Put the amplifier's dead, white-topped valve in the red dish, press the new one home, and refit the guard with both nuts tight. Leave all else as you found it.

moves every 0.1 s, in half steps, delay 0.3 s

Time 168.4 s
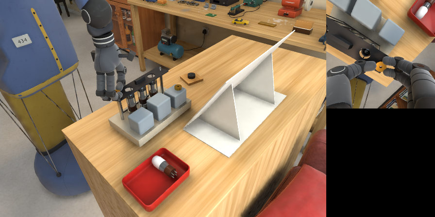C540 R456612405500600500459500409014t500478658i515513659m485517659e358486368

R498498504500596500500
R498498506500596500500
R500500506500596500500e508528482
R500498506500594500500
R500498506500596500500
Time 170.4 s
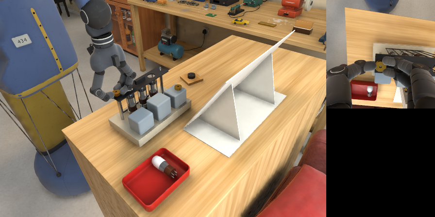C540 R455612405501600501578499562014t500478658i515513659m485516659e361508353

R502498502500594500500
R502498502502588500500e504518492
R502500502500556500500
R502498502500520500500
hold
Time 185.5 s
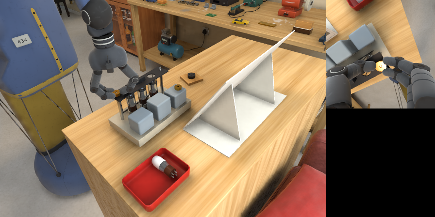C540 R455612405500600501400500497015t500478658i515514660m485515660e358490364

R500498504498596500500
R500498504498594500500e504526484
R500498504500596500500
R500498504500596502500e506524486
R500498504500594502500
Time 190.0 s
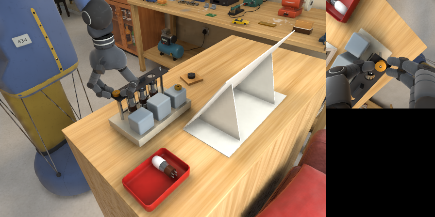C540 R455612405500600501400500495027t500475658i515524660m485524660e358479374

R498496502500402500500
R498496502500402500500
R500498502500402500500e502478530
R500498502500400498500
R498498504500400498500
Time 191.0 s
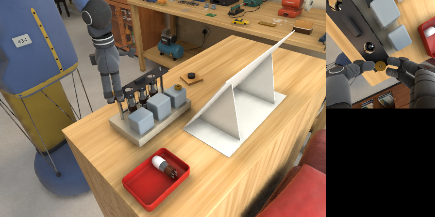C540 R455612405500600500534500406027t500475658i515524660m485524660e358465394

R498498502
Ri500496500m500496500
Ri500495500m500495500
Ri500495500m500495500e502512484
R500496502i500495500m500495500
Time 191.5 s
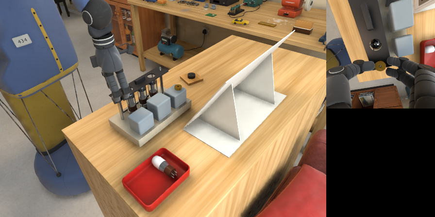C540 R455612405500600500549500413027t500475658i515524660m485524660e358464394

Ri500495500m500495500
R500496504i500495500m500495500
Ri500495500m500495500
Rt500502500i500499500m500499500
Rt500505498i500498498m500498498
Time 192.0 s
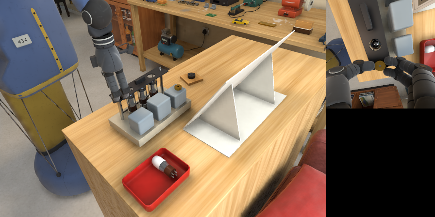C540 R455612405500600500549500413019t500474659i515517660m485516660e358465393

Rt500508497i500496497m500495497
R500498504500502500500t500510496i500494496m500493496
R500496504500516500500t500507497i500495497m500494497e500526460
R500496502500534500500t500506498i500495498e496548426
R500498500500564500500t500506497i500494498m500493497e498556422
R500496502500588500500t500508496i500493497m500492496
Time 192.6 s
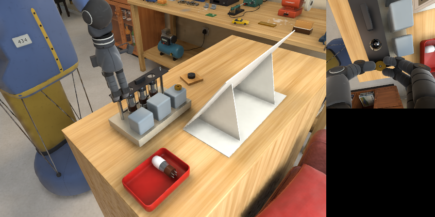C540 R455612405500600500547500412015t500477658i515515659m485515660e358467390

R500496504500600500500t500509496
R500498504498602500500
R500498504498602502500
R500498502500600502500e506528474
R500498502500600500500
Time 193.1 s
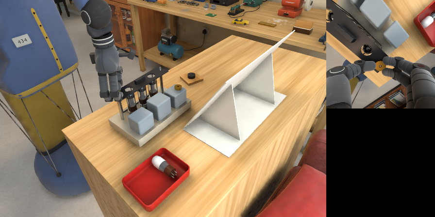C540 R455612405501600501478501402014t500477659i515514659m485514660e357478375

R500496504498602500500
R500498502500600500500e506530476
R500498502500596500500
R500496502500598500500
R500498502500598502500e508528480
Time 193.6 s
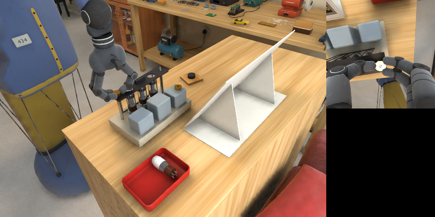C540 R455612405500600500408500461014t500478658i515514660m485514660e357486368

R500498504500596502500
R500498504498594500500
R500498502500596500500e506528482
R500498502500596500500
R500498502500594502500
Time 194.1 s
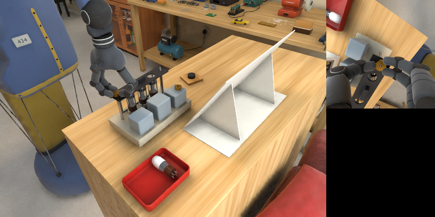C540 R455612405500600500413500550014t500478658i515514660m485514660e358493362

R500498504500594502500e506524486
R500498504500596500500
R500498504500596500500
R498498502500596500500e506524486
R500498502500598500500
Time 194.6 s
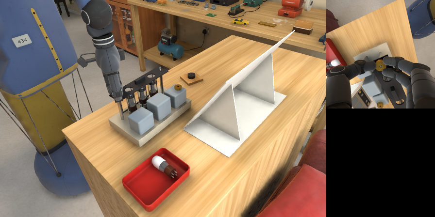C540 R455612405500600500485500599014t500478658i515514660m485514660e359499358

R500498504500598502500e506524488
R498498504500596502500
R498498504500594500500e504522488
R500498504500596500500
R498498502500596500500
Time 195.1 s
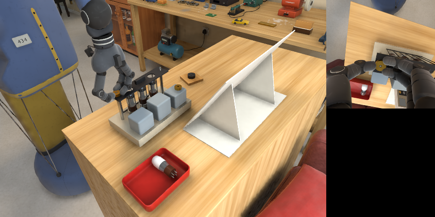C540 R455612405500600501569499572014t500478658i515514660m485514660e360505355

R498498504500594500500e504522490
R498498504500592500500
R498498504498576500500e502500502
R498498504500540500500
hold
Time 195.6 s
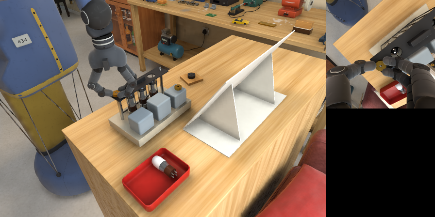C540 R455612405501600501600500491014t500478658i515514660m485515660e361510352

R498498502500500500500
hold
Rt500505498i500496499m500495498e500494504
R498498504500494500500t500501500i500499500m500499500e498486508
R498498504500484500500t500499500i500501500m500501500e498486508
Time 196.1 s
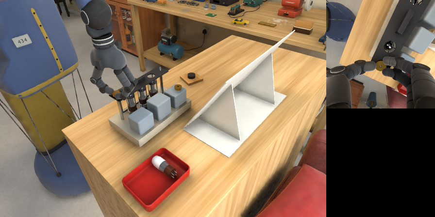C540 R455612405500600501594500465014t500478658i515514659m485515660e361509353

R500498504500470500500t500497500i500502500m500502500
R500498502500450500500t500496499i500503499m500503499
R500498502500426500500t500495500i500507500m500508500e498486506
R498498504500410498500t500498500i500508500m500508500
R498496504500406498500t500501500i500505500m500505500e496482510
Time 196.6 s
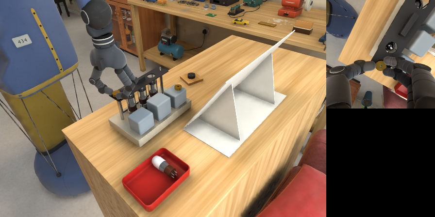C540 R455612405500600501598500481019t500476659i515517660m485517660e360505355

R500498502500406500500t500502500
R500496504500406500500e500480514
R500498502500406500500
R500496502500406498500e498480514
R498498502500404500500
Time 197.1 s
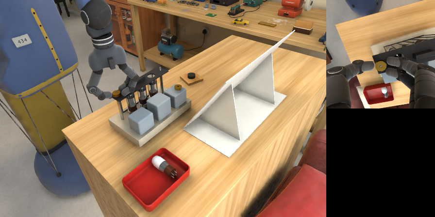C540 R455612405500600501579499561027t500474658i515524660m485524660e359499358

R498496504500404500500
R500496504500404498500e498480514
R500498502500404498500
R500498502500402500500e500476518
R500498502500402500500
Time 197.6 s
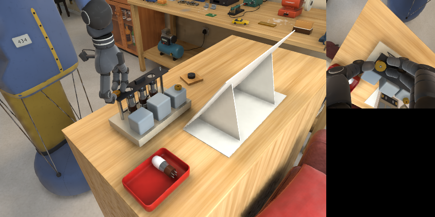C540 R455612405500600501501499600027t500474658i515524660m485524660e358493362

R500496504500400500500
R498496502500400498500e498476522
R500496502500400498500
R498496504500400498500
R498498504500402500500e500478524
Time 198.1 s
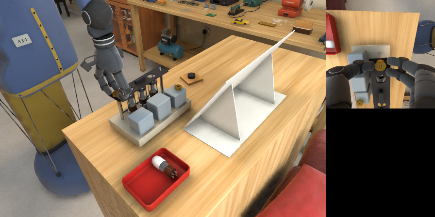C540 R455612405500600501421499561027t500474658i515524660m485524660e358486368

R500498502500400500500
R500496502500402498500e500476526
R500496502500400498500
R498496502500400500500
R498498502500402500500e504478528
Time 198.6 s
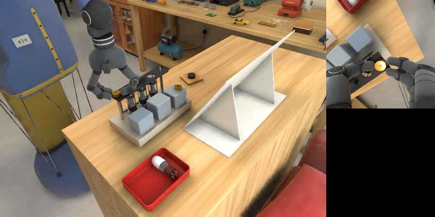C540 R455612405500600501404500471027t500474659i515524660m485524660e357479375

R500498502500402498500
R500496504500400498500
R498498502500402500500e504478534
R500496502500402500500
R500496504500400500500
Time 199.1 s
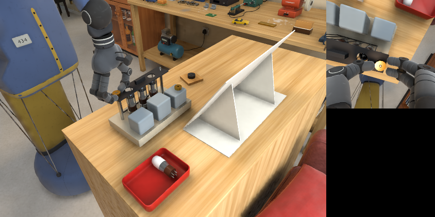C540 R455612405500600500467500406027t500474659i515524660m485524660e357472383

R498496502500416500500
R498498502500454500500
hold
hold
Rt500503500i500498500m500498500
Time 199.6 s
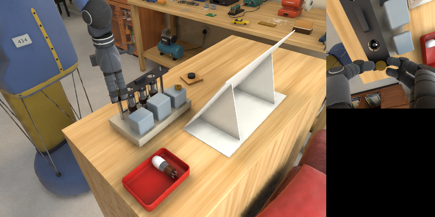C540 R455612405500600500548500412027t500474659i515524660m485524660e358466391

Rt500505500i500495500m500495500
R500496502t500505500e502510486
Rt500499500i500495500m500495500e502512484
Ri500495500m500495500
Ri500495500m500495500
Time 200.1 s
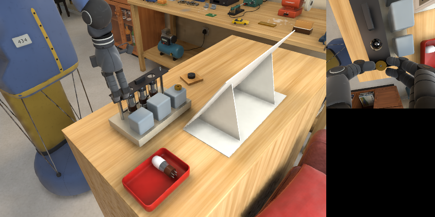C540 R455612405500600500549500413021t500477659i515521660m485521660e358467390

Ri500501500m500495500
R500498504500512500500i500501500m500495500
R500496502500530500500t500505499i500497499m500498499
R500498502500558500500t500508497i500493498m500496497
R498498504500584500500t500510496i500492497m500494496
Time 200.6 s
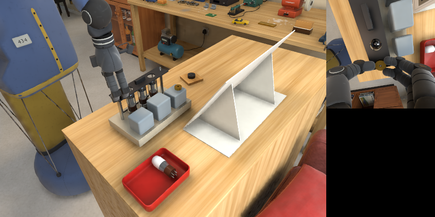C540 R455612405500600500548500412018t500475659i515517660m485515660e358467389

R500498502498596500500t500510495i500493497m500493496e502526466
R500498502498602500500t500511494i500493496m500492495
R500498502500600500500t500510495e504528468
R500498502500602500500
R500496502500600500500
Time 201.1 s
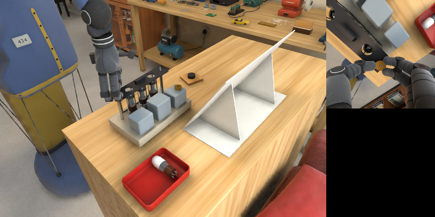C540 R455612405500600500482500402014t500478658i515515660m485515660e357473381

R500496502500600500500e504530470
R500498502500602502500
R500496502498600502500
R498496502498600500500e506528476
R498498502500598500500
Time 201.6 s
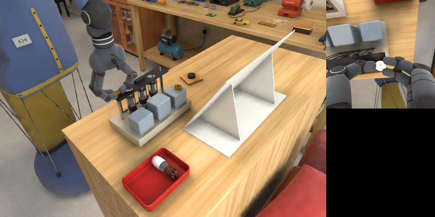C540 R455612405501600500409501458014t500478658i515515659m485515659e357481372

R498498502500598500500e506530476
R498496502500596500500
R498498504500594500500e506528480
R498498504500596502500
R498496502500596502500e506528480
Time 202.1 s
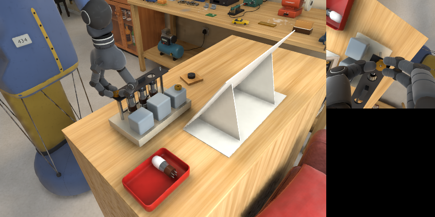C540 R455612405500600500412500548014t500478658i515515659m485515659e358488366

R498498504500594500500
R498498504500596500500e504526482
R498498504500596500500
R498498504500596500500
R498498504500596500500e504526484
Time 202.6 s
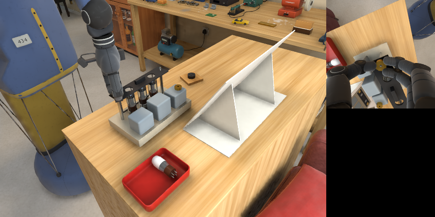C540 R455612405500600500484500599014t500478658i515515659m485515659e358495361

R498498504500596500500
R498498504500596500500e504524486
R498498504500596500500
R498498504500596500500t500508496i500494497m500493496
R500498504500596500500t500506497i500495498m500493497e504524486
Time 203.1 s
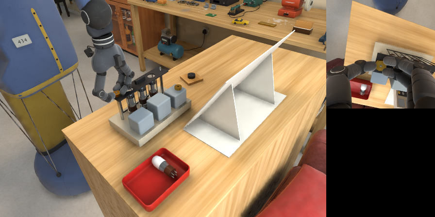C540 R455612405500600500568499573014t500479658i515515659m485515659e359501357

R500498504500596500500t500508496i500494497m500491496
R500498504500598500500t500509496i500493497e504522488
R500498500500580500500i500495497m500487494
R498498498500542500500t500510496i500496497m500485493
Rm500484493
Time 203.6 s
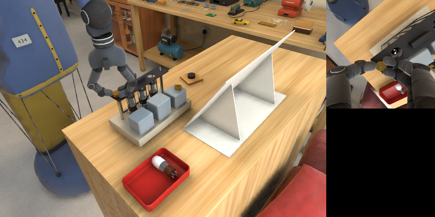C540 R455612406500600500600500493014t500479657i515513659m485518660e361506354

hold
hold
Rt500505499i500498499m500491497
Rt500501500i500499500m500499500
Rt500499500i500501500m500501500
Rt500497499i500503499m500502499
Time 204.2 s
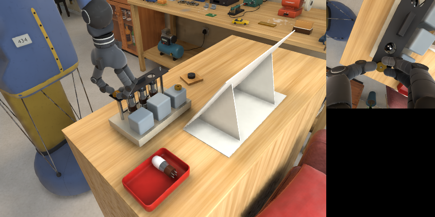C540 R455612406500600500594500466013t500480657i515511659m485519661e361507354

Rt500496499i500504499m500503499
Rt500493501i500510499m500507499
Rt500492501i500516500m500508500
Rt500495501i500516500
Ri500508501
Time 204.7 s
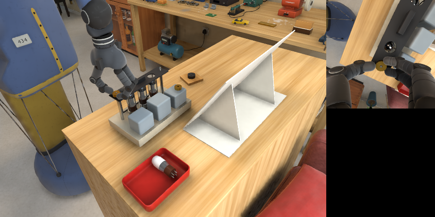C540 R455612405500600500594500466023t500474657i515518659m485523660e361507353

Ri500500501m500501500
hold
hold
R500490502e496490504
R500474502500498500500e490464516
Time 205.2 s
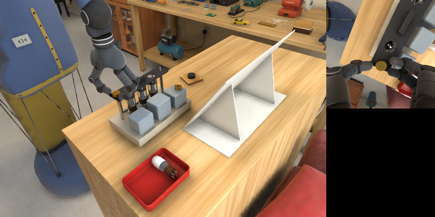C540 R455612405500600501594500466037t500469658i515530660m485529660e360508353

R502458504500482500500e486450524
R504452506500448500500e488454526
R510458508500420500500e496464524
R516470510500410500500e506470526
R524482512500406500500e514472530
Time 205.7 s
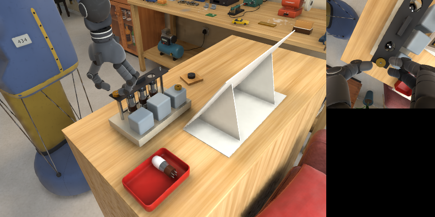C540 R455605405500600501599500484037t500469658i515529660m485529660e358498358

R532490516500404500500e524478534
R536494520500404500500e530480536
R540496520500404498500e530480538
R538496520500406498500e530480540
R536498518500408498500e532492532
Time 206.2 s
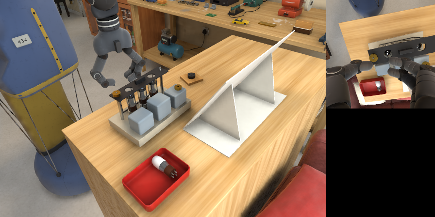C540 R463601408499600501575500567037t500469658i515529660m485529660e363490368

R534498518500414498500e530498526
R536498516500414498500
R538496520500408498500
R540496520498404498500e532480552
R540498522498400498500e532476558
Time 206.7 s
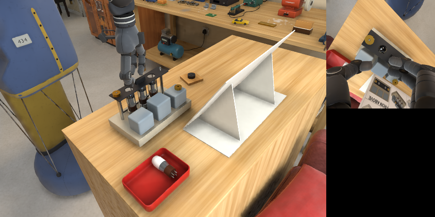C540 R473601413500600501499499600037t500469658i515529660m485529660e371486377

R540498522500400500500e530480558
R540496520500398500500e530482558
R542496518500400498500e528482560
R542496520500400498500e528482560
R540498522500398498500e528486562
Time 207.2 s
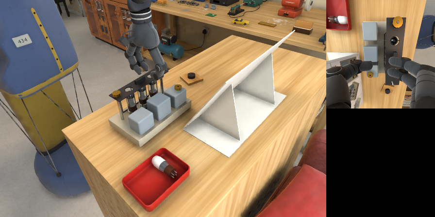C540 R484601418499600500418499558037t500469658i515529660m485529660e379479393

R540498520500400498500e528488562
R540498520500400498500e528492562
R542496520500400498500e528494564
R540498520502400498500e528498562
R538500518502400498500
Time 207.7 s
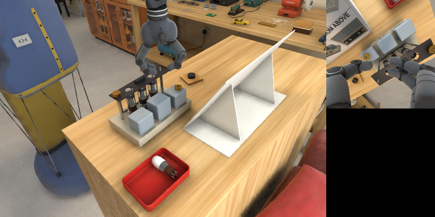C540 R496601422499600500405499467037t500469658i515529660m485529660e386474412

R532506516500400498500
R522514514500404498500e524508538
R514530510500412498500e524518512
R508548504500428498500e526530490
R504556502500452498500e526536478
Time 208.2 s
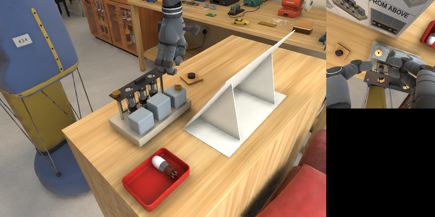C540 R505603426500600500471500404037t500469658i515529660m485529660e393473428

R500548502500478500500e522536468
R498530502e516528472
hold
R498500504500500498500
hold
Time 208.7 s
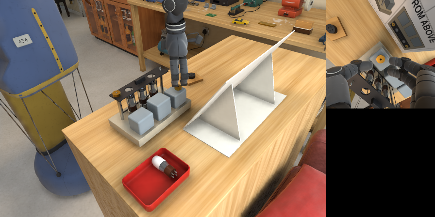C540 R506615426500600500509500400037t500469658i515529660m485529660e398480423

hold
hold
R500508504
R500520504e516524484
R500526504e518534472
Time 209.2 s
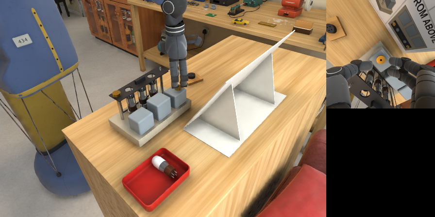C540 R506616427501600500509500400037t500469658i515529660m485529660e397480422

R500526502e518536468
R500524502e518532474
R500518502e516528480
R498510502e512520490
R498502504
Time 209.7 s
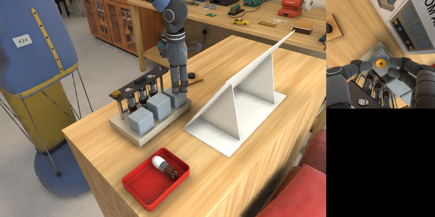C540 R507622427501600501509500400037t500469658i515529660m485529660e400486416

hold
hold
hold
hold
hold
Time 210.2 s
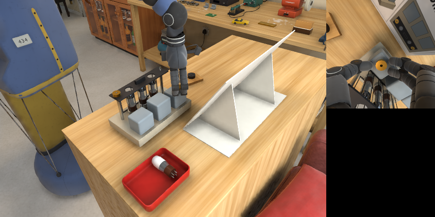C540 R506624427501600500509500400037t500469658i515529660m485529660e400488414

R502496502e510512496
R502496500500500502500e512516494
R502496500e510516496
hold
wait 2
Rt500505500i500495500m500495500
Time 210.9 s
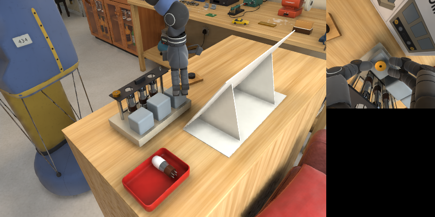C540 R507624426500600501509501400037t500469658i515529660m485529660e401489413

hold
Rt500505500i500495500m500495500
Ri500495500m500495500
Rt500502500i500495500m500495500
Rt500502500i500495500m500495500
Rt500503500i500495500m500495500
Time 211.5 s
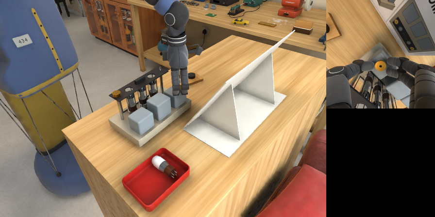C540 R507624426500600500509500400026t500475658i515524660m485524660e401489414

Rt500504500i500495500m500495500
Rt500499500i500495500m500499500
Rt500500499i500499500
Rt500503499i500499499m500498499
Rt500505498i500498498m500496498
